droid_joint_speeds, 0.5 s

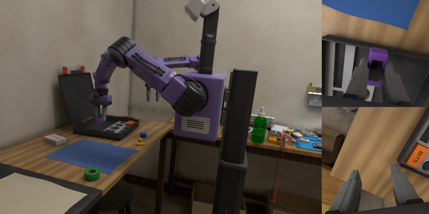R joints 163 66 30 131 -34 -101 131, 371 -269 981, 0 -1 -100, 78 63 -1, 47. L joints 123 2 45 76 -21 -76 -15, 547 15 904, 0 0 -100, 100 8 0, 25. Torso joints 681. Base. Camera -71 1024 1226, 28 -94 -21, -95 -30 7

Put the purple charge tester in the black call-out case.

[0.00, -0.01, 0.00, 0.00, 0.00, 0.00, 0.00, 0.50, -0.13, -0.59, 0.16, -0.41, 0.14, -0.11, 0.32, 1.00, 0.000, 0.000, 0.000, 0.000]
